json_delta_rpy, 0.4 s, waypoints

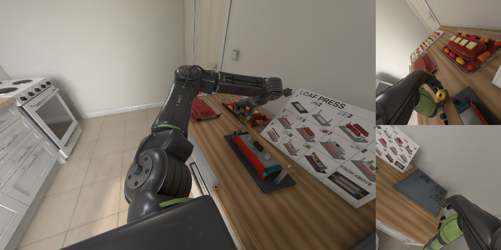R 280 -286 365, 0 0 -100, 100 0 0, 96, tips 15 -12 123, 21 106 124, 4 106 125, -12 107 122, -28 104 102. L 492 492 138, 0 1 -100, -13 -99 -1, 22, tips 14 -27 124, 24 -65 126, 6 -63 125, -10 -41 58, -21 -40 52. Base. Head 71 37. Camera 49 82 499, 26 75 -60, 94 -33 0

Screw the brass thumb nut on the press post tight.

{"right": {"position": {"x": 0.5, "y": 0.3, "z": 0.1}, "thumb": {"thumb_x": -0.1, "thumb_y": 0.1, "thumb_z": 0.0}, "index": {"index_x": 0.0, "index_y": -0.1, "index_z": 0.0}, "middle": {"middle_x": -0.1, "middle_y": -0.1, "middle_z": 0.0}, "ring": {"ring_x": -0.1, "ring_y": -0.1, "ring_z": 0.0}, "little": {"little_x": -0.1, "little_y": -0.1, "little_z": 0.0}}, "left": {"position": {"x": 2.5, "y": 1.2, "z": 0.0}, "rotation": {"roll": -0.5, "pitch": 0.2, "yaw": -46.9}, "grip": 0.08, "thumb": {"thumb_x": 2.6, "thumb_y": -16.8, "thumb_z": -4.9}, "index": {"index_x": -1.5, "index_y": 9.5, "index_z": -2.8}, "middle": {"middle_x": -0.1, "middle_y": 5.8, "middle_z": -2.0}, "ring": {"ring_x": 0.0, "ring_y": -0.3, "ring_z": -0.6}, "little": {"little_x": 0.0, "little_y": -1.1, "little_z": -1.1}}, "base": {"forward": 0.1, "left": -0.2, "turn_left": 0.0}}
